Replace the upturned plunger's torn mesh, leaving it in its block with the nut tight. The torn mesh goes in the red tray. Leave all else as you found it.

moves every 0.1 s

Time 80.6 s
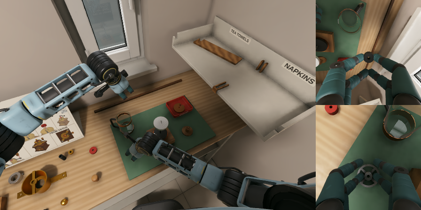C553 R469679316463590524554500584020t519482631i519518631m481518631r481482631e553615262 L462619360507591541436472572015t519516631i519485631m481494628r481506628e406575281

Li503519492
Rt500505500i500494500m500495500r500505500 Li503519491
Li503519491
Rt500506500r500506500 Li503519492
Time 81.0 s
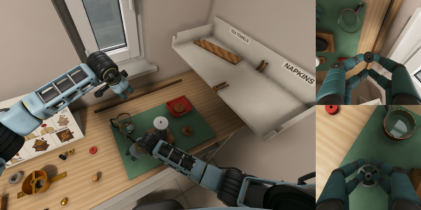C553 R469679316463590524554501584012t519486631i519514631m481517631r481483632e553615262 L462619360507591541436472572015t519516631i519485631m481494628r481506628e406575281

Rt500506500i500494500m500494500r500507500 Li503518492
Rt500506500i500494500m500499500r500504500 Li503518492
Rt500506500i500494500r500502499 Li503518492
Rt500506500i500494500m500499499 Li503519492
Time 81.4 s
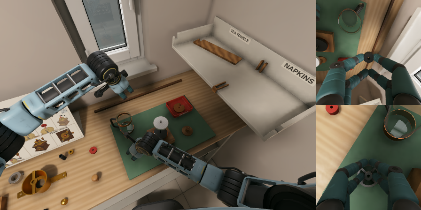C553 R469679316462590523554501584001t519492631i519509631m481517632r481483632e553615262 L462619360507591541436472572015t519516631i519485631m481494628r481506628e406575281

Rt500502499i500497498m500494498r500508497 Li503519492
Rt500504497i500493496m500489496r500513496 Li503518492
Rt500501498i500496497m500492498r500510497 Li503519492
Li503519492
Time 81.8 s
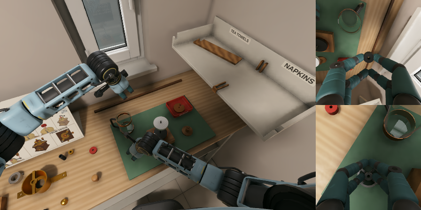C553 R469679316463590523554501584000t519493630i519506630m481516631r481485631e553615262 L462619360507591541436472572015t519516631i519485631m481494628r481506628e406575281

Li503519492
Li503519492
Li503519492
Li503519492
R501498499 Li503519492
R501493499 Li503519492
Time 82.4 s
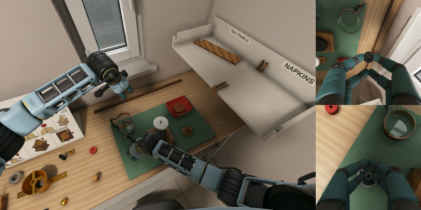C553 R469679316463590524554500584000t519493630i519506630m481516632r481485631e553615262 L462619360507591541436473572015t519516631i519485631m481494628r481506628e407575281

R502484499 Li503519492
R503475499500501500500r500508498 Li503519492
R507466499500502500500 Li503519492
R511458499500503500500e513500501 Li503519492
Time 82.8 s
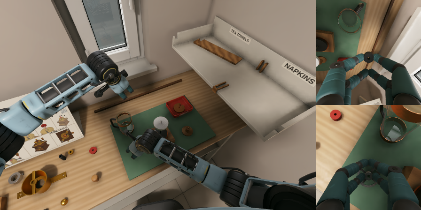C553 R470671316463590524555500583000t519493630i519506630m481516632r481485632e554615261 L462619360507591541436473572015t519516631i519485631m481494628r481506628e406575281

R516450499500504500500e515499502 Li503519492
R518443499500505500500e514499503 Li503519492
R521440502500506499500e512498504 Li503519492
R523439505500506499500e509498507 Li504519492
